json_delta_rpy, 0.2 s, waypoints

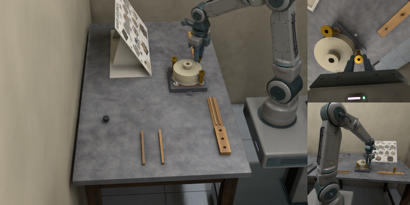R 376 -250 90, -1 1 -100, -64 -77 0, 25. Base. Camera 657 1277 1161, -4 -75 -66, -100 5 0

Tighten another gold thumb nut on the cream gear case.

{"arm": {"position": {"x": -0.4, "y": 1.8, "z": 0.8}, "rotation": {"roll": -0.7, "pitch": 0.2, "yaw": -27.0}, "grip": 0.00}}
